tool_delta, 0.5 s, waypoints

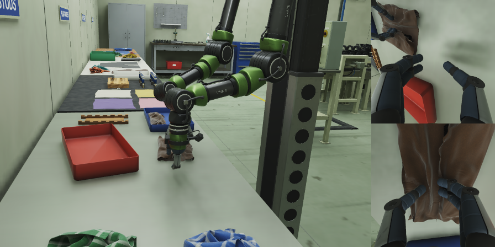R -13 476 1280, -5 100 -1, -98 -5 -21, 23, tips 0 -23 145, 12 17 146, -12 17 146. L -26 439 1045, -12 81 57, 17 59 -79, 40, tips 0 29 146, 12 -28 147, -12 -28 147. Base. Camera 1316, 1 29 96, 100 -4 0

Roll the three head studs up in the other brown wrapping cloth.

R500502501499499500501t500501500i500501501m500502500 L501499500500500500499t500499499i500501499m500501500 B499500500
